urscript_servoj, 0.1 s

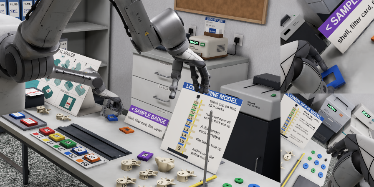R joints 5 139 -23 138 71 -19 68, 487 -427 400, 0 0 -100, 100 0 0, 104, tips 9 -10 133, 25 112 135, 7 113 135, -11 113 131. L joints 49 37 -51 49 64 -37 0, 811 358 16, 0 0 -100, -96 28 0, 24, tips 15 -21 122, 17 -75 124, 7 -47 75, -11 -44 67. Torso joints 812. Base. Camera -470 -1332 782, 62 73 -29, 77 -64 5
servoj([0.0849, 2.4264, -0.4004, 2.4071, 1.2374, -0.3338, 1.1869]) # right
rq_move(0) # right
set_thumb([0.009, -0.010, 0.133]) # right
set_index([0.025, 0.112, 0.135]) # right
set_middle([0.007, 0.113, 0.135]) # right
set_ring([-0.011, 0.113, 0.131]) # right
servoj([0.8623, 0.6410, -0.8975, 0.8579, 1.1205, -0.6544, 0.0058]) # left
rq_move(196) # left
set_thumb([0.015, -0.021, 0.122]) # left
set_index([0.017, -0.075, 0.124]) # left
set_middle([0.007, -0.047, 0.075]) # left
set_ring([-0.011, -0.044, 0.067]) # left
set_torso([0.812])
set_base([0.000, 0.000, 0.0000])

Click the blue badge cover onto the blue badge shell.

servoj([0.0882, 2.4242, -0.4036, 2.4090, 1.2323, -0.3357, 1.1897]) # right
servoj([0.8475, 0.6997, -0.9173, 0.9913, 1.0570, -0.6879, 0.1348]) # left
rq_move(232) # left
set_thumb([0.015, -0.029, 0.121]) # left
set_index([0.018, -0.067, 0.122]) # left
set_middle([0.007, -0.047, 0.073]) # left
set_ring([-0.011, -0.045, 0.065]) # left
set_base([0.000, 0.000, -0.0001])
